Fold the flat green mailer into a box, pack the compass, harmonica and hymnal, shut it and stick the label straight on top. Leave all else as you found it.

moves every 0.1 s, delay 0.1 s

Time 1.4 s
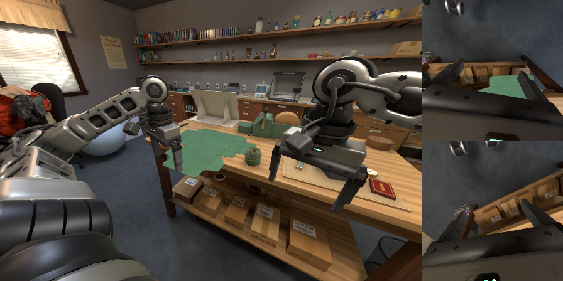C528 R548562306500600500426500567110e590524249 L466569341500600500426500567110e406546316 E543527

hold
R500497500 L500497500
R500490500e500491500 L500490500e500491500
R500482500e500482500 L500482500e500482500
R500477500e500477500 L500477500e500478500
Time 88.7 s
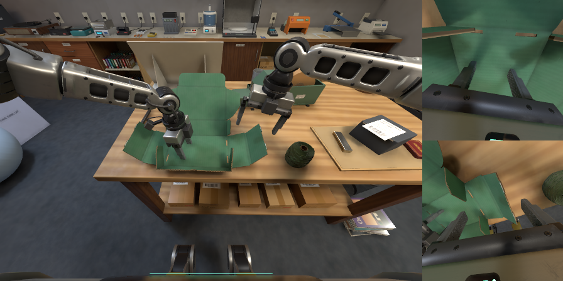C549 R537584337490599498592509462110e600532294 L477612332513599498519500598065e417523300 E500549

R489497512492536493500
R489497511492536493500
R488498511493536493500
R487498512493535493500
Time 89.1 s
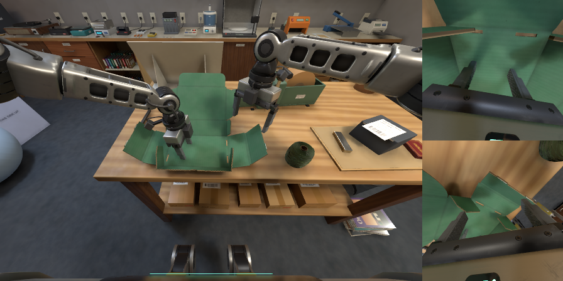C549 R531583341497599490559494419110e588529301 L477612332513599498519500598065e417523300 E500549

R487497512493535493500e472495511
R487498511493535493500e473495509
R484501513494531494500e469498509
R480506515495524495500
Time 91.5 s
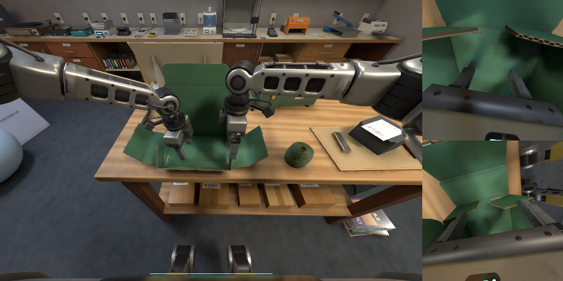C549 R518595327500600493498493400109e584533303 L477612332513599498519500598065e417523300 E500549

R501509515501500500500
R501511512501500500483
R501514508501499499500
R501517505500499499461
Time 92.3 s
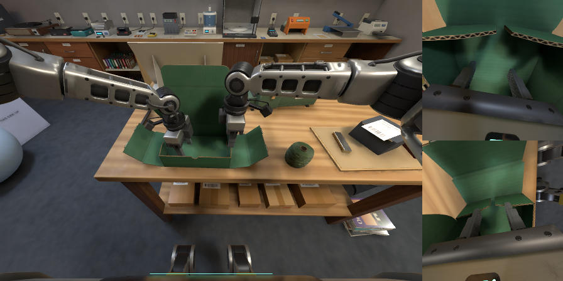C549 R518597333500600501498501400049e583532303 L477612332513599498519500598065e417523300 E500549

R501512502
hold
hold
L495489500
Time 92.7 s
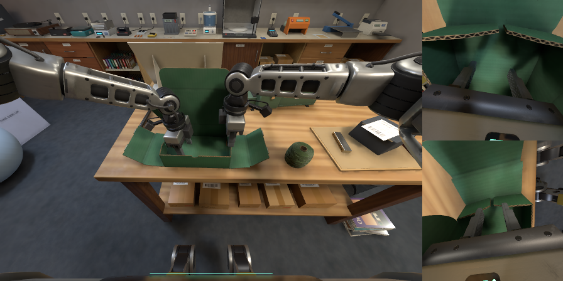C549 R518597333500600499498499400038e583533303 L477612332513599498519500598065e417523300 E500549

L490468500500500499489
L487453503
L485453502501502500473
L474462502505508501500
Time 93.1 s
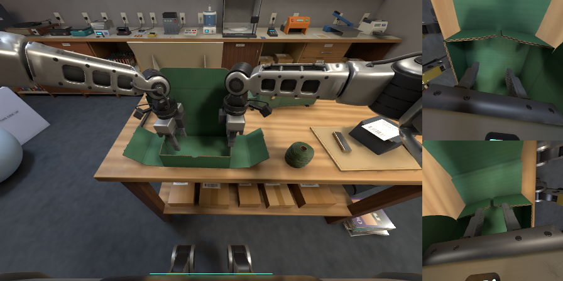C549 R518597332500600499498499400038e583533303 L473598332514599498519499598039e412517296 E500549

L462472502509514501486
L454483501512519502500e463493468
L452491502514522502494e461498463
L451495503515523502500
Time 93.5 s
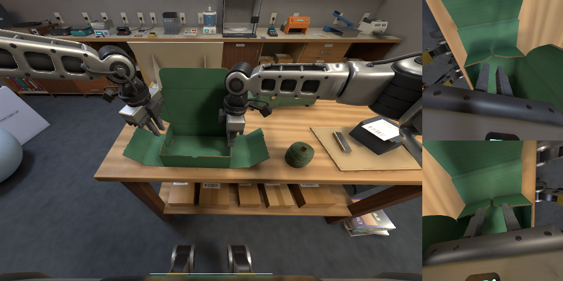C549 R518597332500600499498499400038e583532303 L456586332512599511542485590009e398511285 E500549

L452498504516525502500
L456505506517528503500e466528459
L461512509517531503492
L466519511517532503500
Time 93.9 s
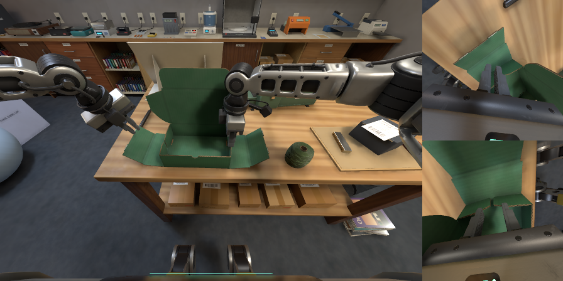C549 R518597332500600499498499400038e583533303 L434588334519593531577466554000e379522262 E500549

L470522512517532502500
L475524510515530502500
L480526509514528501500
L493528507510519498500
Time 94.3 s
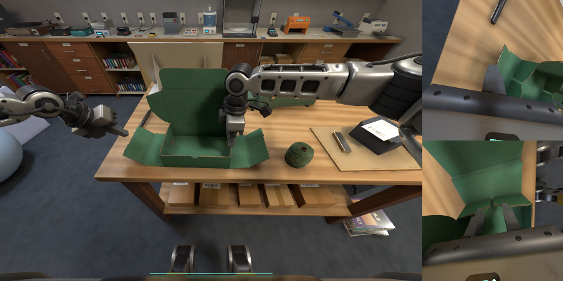C549 R518597332500600499498499400038e583533303 L424596337532586540591461512000e375528255 E500549

L506530503505508495500
L510521501501502496500
hold
L501501501
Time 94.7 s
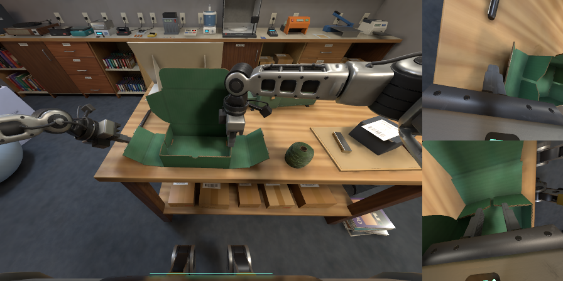C549 R518597332500600499498499400038e583533303 L425606338541581541590456498000e376532256 E500549

hold
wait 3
L500501500
hold
hold
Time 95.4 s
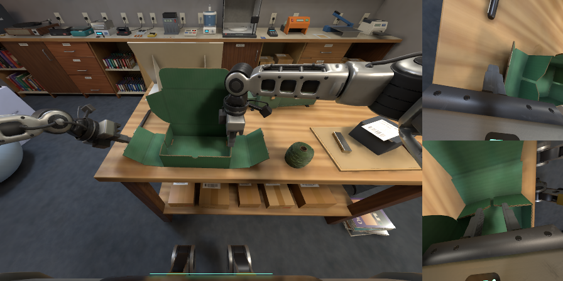C549 R518597332500600499498499400038e583533303 L425606338541581542590456498000e376532256 E500549

hold
L516485501
L530471500500500499500
L529472500500500498500
L521481501500500496520
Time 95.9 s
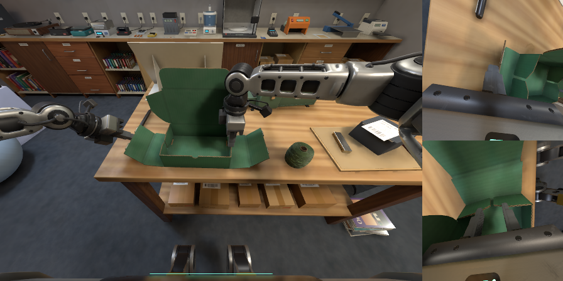C549 R518597332500600499498499400038e583533303 L431599338541581542590456498000e376530256 E500549

L520487501499500496500
L524490501500500497532
L528496501500500496500
L529502500500500494512
